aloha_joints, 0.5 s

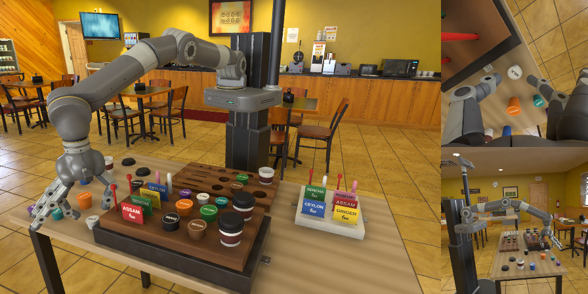R joints -15 74 -14 44 -6 75 -3, 797 120 64, -1 0 -100, 97 -24 -1, 51, tips 0 -38 176, 30 125 157, 0 36 178, -30 124 157. Torso joints 847. Base. Camera 1004 790 478, -70 -62 -36, -67 74 1
[-0.256, 1.286, -0.246, 0.775, -0.106, 1.309, -0.059, 0.34, 0.000, -0.038, 0.176, 0.030, 0.125, 0.157, 0.000, 0.036, 0.178, -0.030, 0.124, 0.157, 0.847, 0.000, 0.000, 0.000]

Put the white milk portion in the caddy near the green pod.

[-0.255, 1.298, -0.243, 0.774, -0.099, 1.287, -0.051, 0.34, 0.000, -0.038, 0.176, 0.030, 0.125, 0.157, 0.000, 0.036, 0.178, -0.030, 0.124, 0.157, 0.847, 0.000, 0.000, 0.000]
